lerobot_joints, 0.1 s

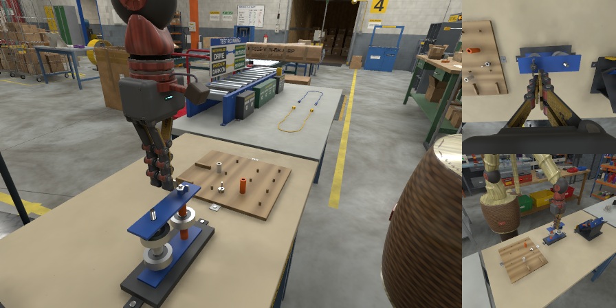R joints -42 26 28 81 0 44 22, 498 427 150, 1 0 -100, -34 94 0, 0. Torso joints 329. Base. Camera 145 611 396, 63 -63 -45, -70 -72 3
{"j1.pos": -42.4, "j2.pos": 26.0, "j3.pos": 28.5, "j4.pos": 80.8, "j5.pos": -0.2, "j6.pos": 44.0, "j7.pos": 22.4, "grip.pos": 0, "t1.pos": 328.7, "forward.pos": 0.0, "left.pos": 0.0, "turn_left.pos": 0.0}

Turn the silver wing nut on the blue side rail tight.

{"j1.pos": -40.2, "j2.pos": 25.3, "j3.pos": 28.8, "j4.pos": 81.6, "j5.pos": -0.3, "j6.pos": 43.3, "j7.pos": 20.3, "grip.pos": 0, "t1.pos": 328.7, "forward.pos": -0.1, "left.pos": 0.1, "turn_left.pos": 0.0}
